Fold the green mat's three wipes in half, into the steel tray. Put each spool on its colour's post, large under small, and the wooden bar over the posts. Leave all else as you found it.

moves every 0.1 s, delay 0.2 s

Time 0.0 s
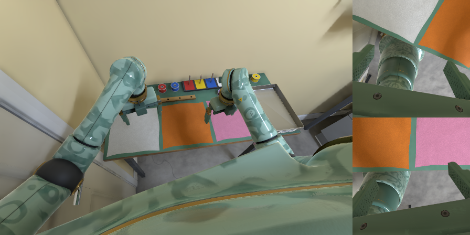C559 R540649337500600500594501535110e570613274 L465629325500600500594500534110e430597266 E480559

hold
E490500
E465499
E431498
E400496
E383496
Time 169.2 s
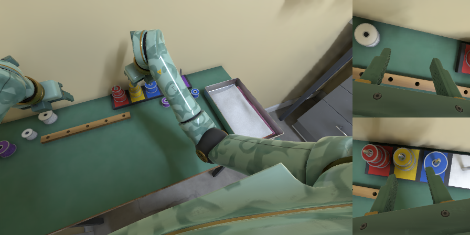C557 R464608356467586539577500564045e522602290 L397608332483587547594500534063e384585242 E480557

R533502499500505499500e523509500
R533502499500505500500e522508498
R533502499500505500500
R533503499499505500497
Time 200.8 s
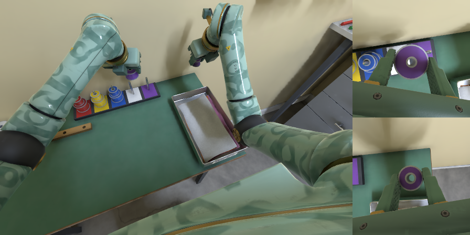C558 R513602377476587544588500547034e547601301 L455601362501586550600501498049e417576276 E480557

L515499508501503499500
L512499507501502500500
L509499505
L508499504500501500500
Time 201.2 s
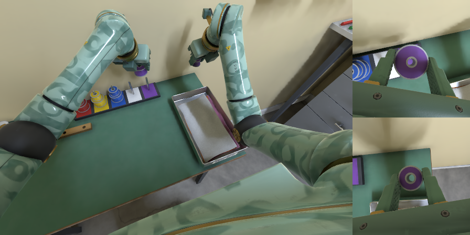C558 R513602377476587544588500548034e547601301 L462601367504586550600500493049e425573280 E480557

L505499502
hold
hold
hold
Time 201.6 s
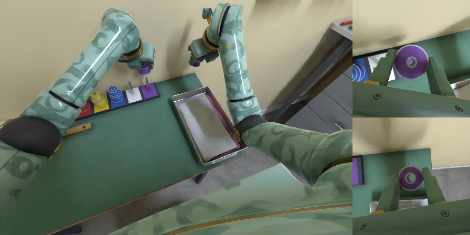C558 R513602377476587544588500548034e547601301 L465601369504586550600500492049e427572281 E480557

hold
L500502500
L499505500
L499508501
L499510501500501500500
L500510501
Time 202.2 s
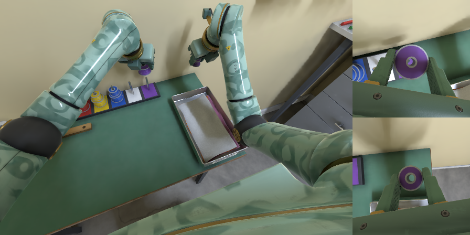C558 R513602377476587544588500548034e547601301 L465602369504586550600500492049e427572280 E480557

L500510500
L501508500
L500507499
L500503499
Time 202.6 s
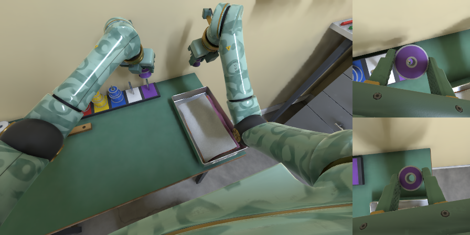C558 R513602377476587544588500548034e547601301 L464607369505586550600500491049e427574280 E480557

hold
hold
L500500499499499500500
L501502500
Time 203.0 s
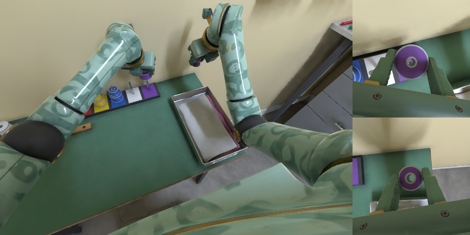C558 R513602377476587544588500548034e547601301 L464608369505586550600500491049e427574279 E480557

L501503500
L500504499
L499505499
L500505499
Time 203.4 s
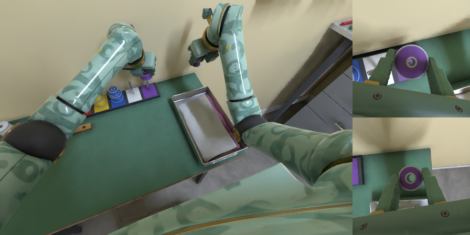C558 R513602377476587544588500548034e547601301 L464610369504587549600500492049e428574280 E480557

L500505500
L500505500
L500505500
L500506500
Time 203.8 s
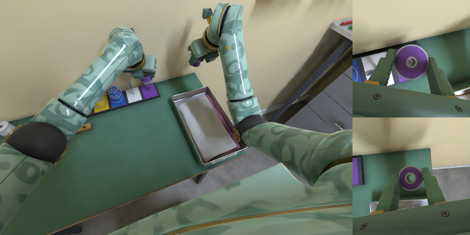C558 R513602377476587544588500548034e547601301 L464612369504587549600500492049e428575279 E480557

L500505500
L500505500
L500505500
L500505500
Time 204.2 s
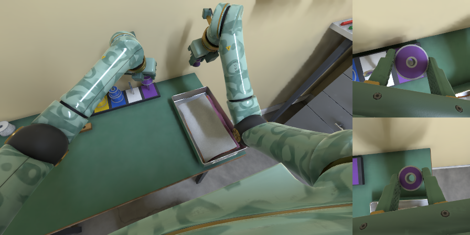C557 R513602377476587544588500548034e547601301 L464615369504587549600500492049e429576279 E480557

L500505500
L500506500
L500506500
L500505500
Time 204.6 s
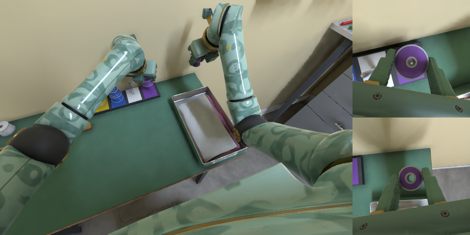C557 R513602377476587544588500548034e547601301 L464617369504587549600500492049e429577279 E480557

L500505500
L500505500
L500506500
L500505500
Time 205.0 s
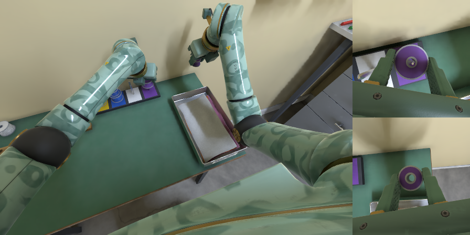C557 R513602377476587544588500548034e547601301 L464620369504587549600500492049e429578278 E480557

L500505500
L500505500
L500506500
L500506500
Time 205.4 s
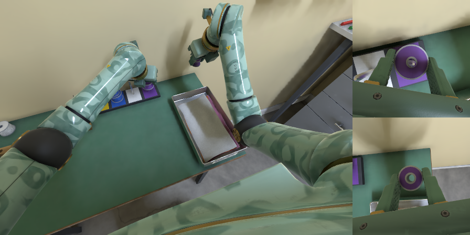C557 R513602377476587544588500548034e547601301 L464622369504587549600500492049e430578278 E480557

L500505500
L500505500
L500505500
L500505500
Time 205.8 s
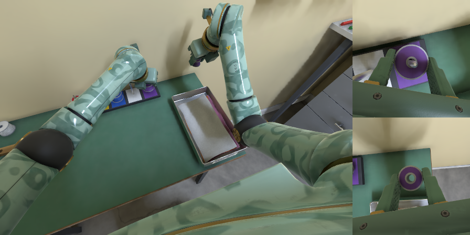C557 R513602377476587544588500548034e547601301 L464625369504587549600500492049e430579277 E480557

L500504500
L500503500
hold
hold
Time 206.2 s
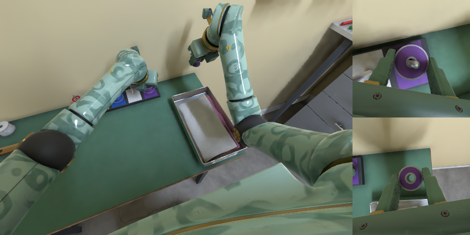C557 R513602377476587544588500548034e547601301 L464627369504587549600500492049e431580277 E480557

hold
L500500500500500500510
L500500500500500500508
hold
hold
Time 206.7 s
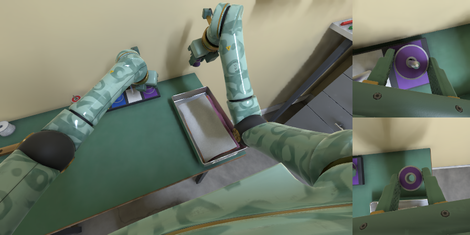C558 R513602377476587544588500548034e547601301 L464627369504587549600500492059e431580277 E480557

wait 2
L500498499
R499499499 L500495497
R497499499 L499491495
R496499498 L499489494
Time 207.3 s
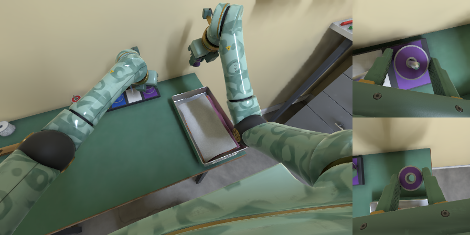C558 R513602377476587544588500548034e547601301 L464627369504587549600500492057e431580277 E480557

R495499498 L499487492
R495499498500499500500 L500484491
R494499498 L499482490
R493499498 L499480488
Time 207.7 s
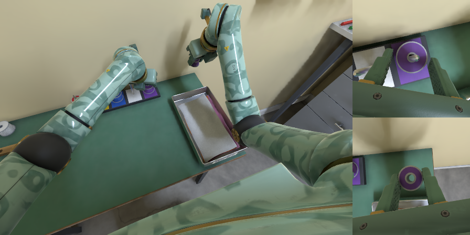C558 R511602376476587544588500548034e546601301 L464623367504587549600500492057e428581276 E480557

R492499498 L499478486e488499498
R491499497500499500500 L497477486
R490499497 L492479485500499500500
R489499497500499500500 L483485485500497500500
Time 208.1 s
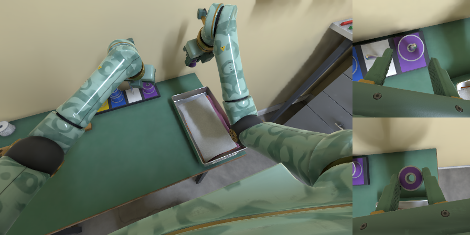C558 R508602376476587544588500548034e544600301 L464613361504587550600500492057e422581275 E480557

R489499497500499500500 L474492484499496500500
R489499497 L468497485499495500500
R489499497500499500500 L466500485500494500500
R489499497e496499500 L466501485500494500500
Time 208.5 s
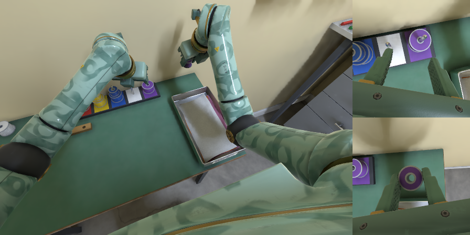C558 R504602375475587543587500550034e542600301 L457608356502587550600500495057e417582272 E480557

R489499498500499500500e496499500 L466500485500494500500
R489499498e495499500 L466500485499494500500
R488500497500499501500e494500499 L466500486499494501503
R488500497 L466500486500494500500
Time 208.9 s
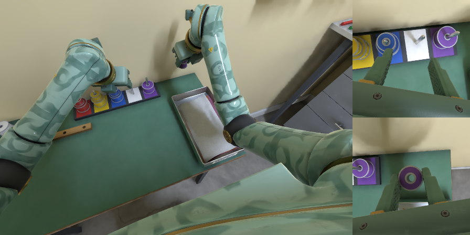C558 R499602374475587543586500551034e540600301 L443608350499587550600500504057e407585265 E480557

R489500497500499500500 L466500485500494500500
R489499497 L465500485500494500500
R489499498500499500500 L465500485500494500500
R489499498500498500500 L466501485500494500500
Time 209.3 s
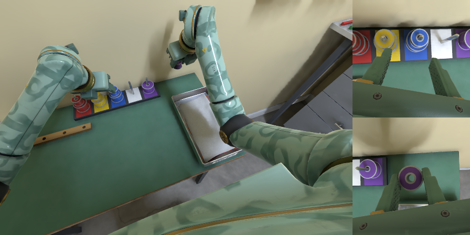C558 R494602373474587543586500552034e537599301 L429608344494587550599500512060e398586258 E480557

R489499498 L466500485500494501500
R489499497 L467500485500495501500
R488500497 L467500485499495500500
R488500497501499500500 L466500485499494500500
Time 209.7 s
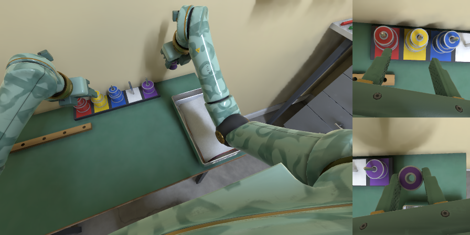C558 R489602372473587542585500553034e533598300 L412608337489586549598500522060e388586248 E480557

R489499498 L466500485500494500503
R490499498500499500500 L465500485500494500500
R489499498e496497501 L465500485500494500500
R489500497500499500500 L466501486500494500500
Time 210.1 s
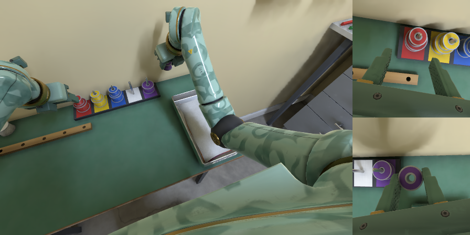C558 R485602371473586542584500554034e530598299 L400608331486587548596500528063e383585241 E480557

R489500497 L465501487500493500500
R489499497500499501500 L465502488500493500500
R489499498 L465502489500492501500
R489499498500499500500 L465502489500492501500
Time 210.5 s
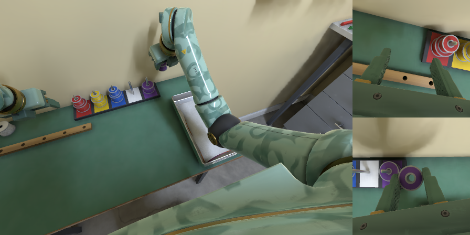C558 R479602370473587542583500555034e527597299 L383609325481587546592500538063e377582231 E480557

R489499498 L465502489500492500500
R489499498500499500500 L463502488500492500500
R489500497500499500500 L464502489500493500500
R488500497500499500500 L464502489500493500500
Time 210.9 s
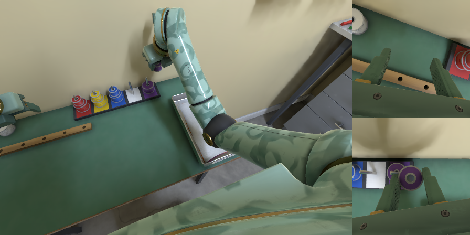C558 R475602370472587541583500556034e523596298 L369610320476587544587500549063e374580226 E480557

R489500497500499500500e496498500 L466502489500493500500
R490499498500499500500 L468502489500493501500
R491499498 L470502490500493501500
R491499498500499500500 L473502492500493500500
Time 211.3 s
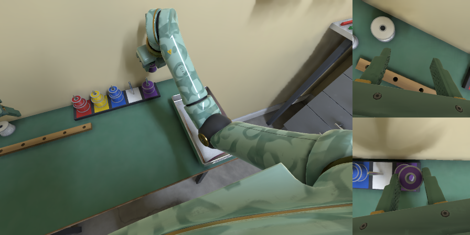C557 R470602369472587541582500557034e521595298 L354611316472587541582500557063e372577222 E480557

R492499498 L478505495500495500500
R494499499 L484507498
R495499499500499501500 L489509501500499501500
R495500499 L493510503
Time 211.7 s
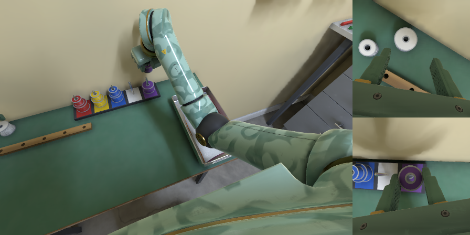C557 R467602368471587540581500558034e519594298 L344613313468587538577500563063e371576221 E480557

R496500499 L495510504500499500500
R497500499 L497508504
R498499499 L498505502
hold
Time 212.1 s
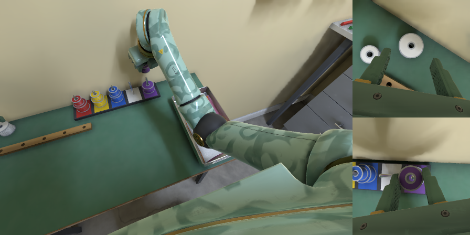C558 R464602368470587540581501559034e518593297 L340617314468587538577500564063e372578223 E480557

hold
L500500500
hold
hold
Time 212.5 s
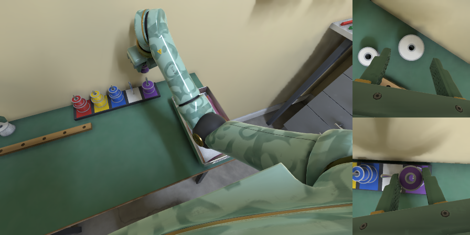C558 R464602368470587540581501559034e517593297 L340619315468587538576500565063e372578224 E480557

hold
hold
hold
R501499499
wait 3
R501502500
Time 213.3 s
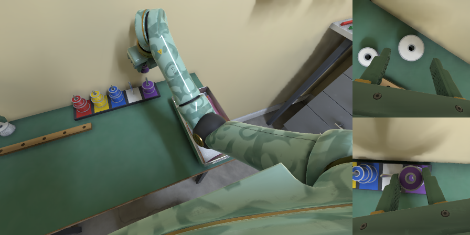C558 R464602368470587540581501559034e517593297 L339619315468587538576500565063e372578224 E480557

R501504500
R500507499501500499500
R500508499
R500508499
R501508499
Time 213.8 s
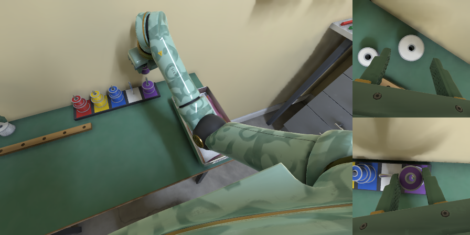C558 R464604368471587540581500559034e517594296 L339619315468587538576500565063e372578224 E480557

R500509499e503504498
R500508499
R500507500
R501505500
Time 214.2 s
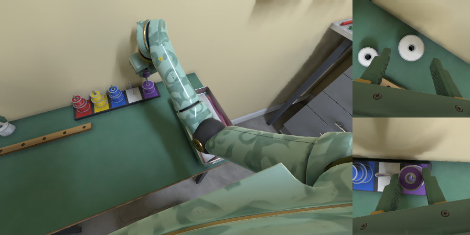C557 R464608367471587541581499559034e518596294 L339619315468587538576500565063e372578224 E480557

hold
hold
R500500499
hold
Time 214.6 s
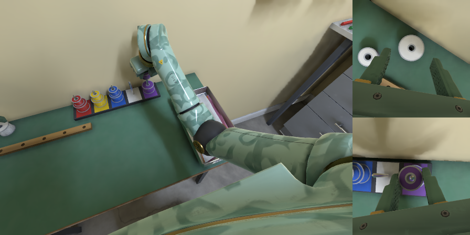C558 R464610367471587541581499559034e518596294 L339619315468587538576500565063e372578224 E480557

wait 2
R500500500
R500502500
R500504499499500501500
R501505499
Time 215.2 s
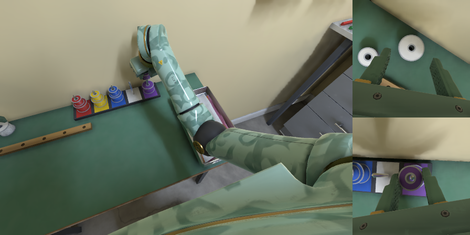C558 R464610367471587541581499559034e518597293 L339619315468587538576500565063e372578224 E480557

R501505500
R500505500
R500505499
R501505499
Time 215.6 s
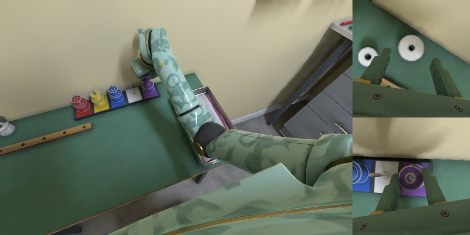C558 R464613367470587540581501559034e518597292 L339619315468587538576500565063e372578224 E480557

R501505500
R500506500
R500506499
R501505499
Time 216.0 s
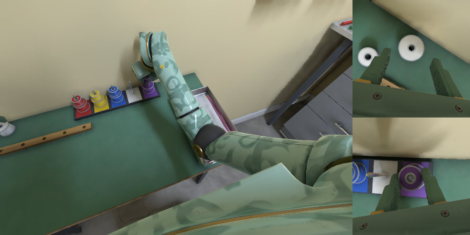C558 R464616367470587540581501559034e517598291 L339619315468587538576500565063e372578224 E480557

R501505500
R500505500
R500505500
R500505499
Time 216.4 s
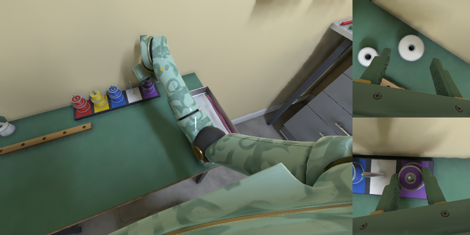C558 R464618367470587540581501559034e517598290 L339619315468587538576500565063e372578224 E480557

R500505499
R500504499
R501503500
hold
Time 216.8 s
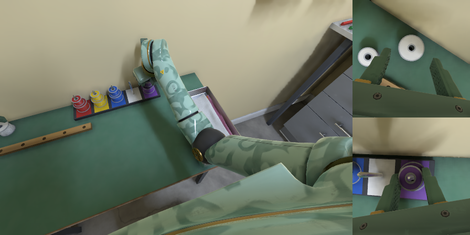C558 R464620367470587540581500559034e517599289 L339619315468587538576500565063e372578224 E480557

hold
R500499499
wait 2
R500499500500500500511 L500501500
L500503501
L499506502
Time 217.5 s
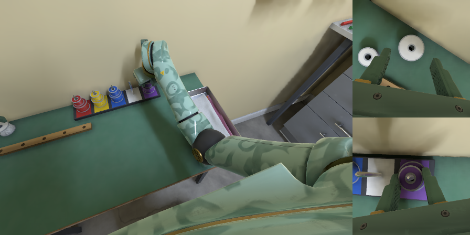C558 R464621367470587540581500559034e517599289 L339619315468587538576500565063e372578224 E480557

L498507503
R501497498 L497508503
R502495497e505501502 L497509504
R503492496 L498509504501501500500
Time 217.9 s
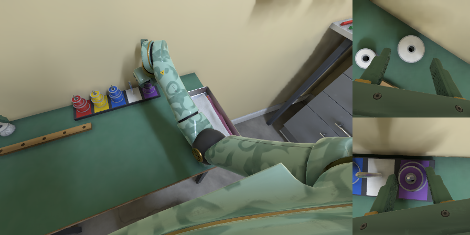C558 R464621367470587540581500559045e517599289 L339621316468587538576500565063e373579225 E480557

R504490496 L498509504
R504489495 L497509503
R504488494 L497509503
R504488494 L497509504
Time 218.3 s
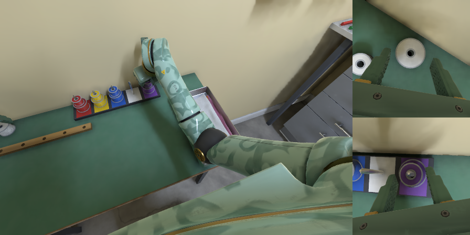C558 R465618366470587540581500559045e519600289 L338625318468587539577500564063e374581227 E480557

R504488494 L497508503
R504488495 L498506503
R504488495 L498504502
R504488495
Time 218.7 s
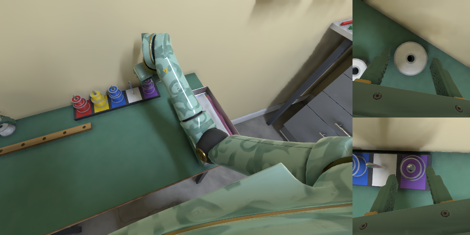C558 R467613364470587540581501559045e520600290 L336629319468587539577500564063e376582229 E480557

R504489495e506500505 L500500500500500500460
R503491496 L501499499500500500460
R503494497 L501499499500500500460
L500499500500500500490
